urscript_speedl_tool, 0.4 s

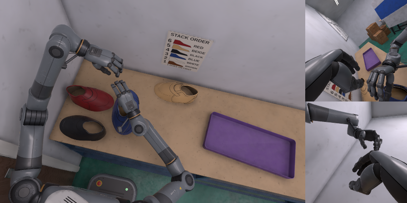R -106 848 426, -51 28 81, -12 -96 26, 26, tips 17 26 124, 25 68 124, 6 68 124, -15 69 121. L -105 706 428, 35 94 -2, -91 35 22, 25, tips 17 -26 123, 25 -68 125, 6 -68 125, -14 -68 121. Camera 1221, 8 92 39, 100 -9 0

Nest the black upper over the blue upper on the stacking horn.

speedl(in_tool([0.135, -0.117, 0.075, 0.28, -0.13, 0.58]), a=5) # right
rq_move(186) # right
set_thumb([0.000, 0.000, 0.000]) # right
set_index([0.000, 0.000, 0.000]) # right
set_middle([0.000, 0.000, 0.000]) # right
set_ring([0.000, 0.000, 0.000]) # right
speedl(in_tool([0.000, 0.000, 0.000, 0.00, 0.00, 0.00]), a=5) # left
rq_move(187) # left
set_thumb([0.000, 0.000, 0.000]) # left
set_index([0.000, 0.000, 0.000]) # left
set_middle([0.000, 0.000, 0.000]) # left
set_ring([0.000, 0.000, 0.000]) # left
